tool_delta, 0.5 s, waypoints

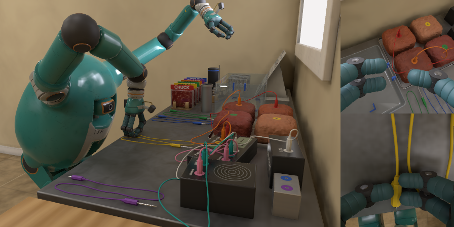R -136 347 982, -8 100 0, -45 -4 -89, 4, tips 0 -12 128, 12 9 130, -12 9 130. L 245 -3 1262, 49 67 -56, -75 0 -66, 22, tips 0 20 130, 12 -19 131, -12 -20 131. Base. Camera 346, 0 26 97, 100 1 0

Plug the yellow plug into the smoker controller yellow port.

R526510424522494484496t500513492i500489494m500488494 L500500500500500500499t500501500i500499500m500500499 B500500500
